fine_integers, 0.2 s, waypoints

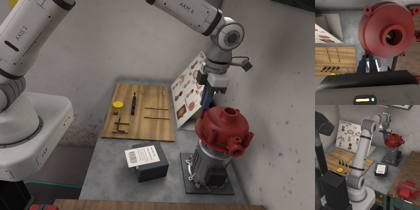R 665 96 294, 0 0 -100, 18 -98 0, 8. Base. Camera 507 -429 637, 1 82 -58, 99 7 11
66464,9555,29426,31283,2877,-9,836,0,0,0

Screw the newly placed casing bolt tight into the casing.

66471,9826,29495,31210,-3586,-14,0,4,2,0
